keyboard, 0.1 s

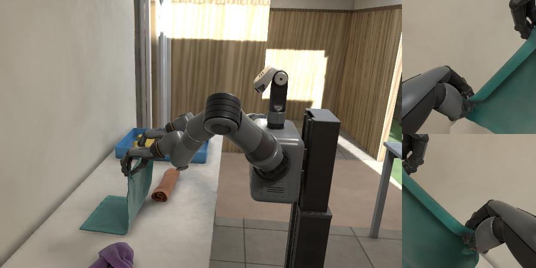R -222 533 1401, -41 91 5, -91 -40 -8, 0, tips 19 44 122, 25 59 126, 6 57 124, -13 51 121. L -242 533 1198, -40 92 4, 88 39 -26, 1, tips 16 -43 121, 25 -59 125, 6 -61 125, -13 -53 121. Base. Camera 1605, 1 30 95, 100 -3 0

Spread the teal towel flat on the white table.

R> a7 w1 L> a7 w1 x1 B -7 0 0.0
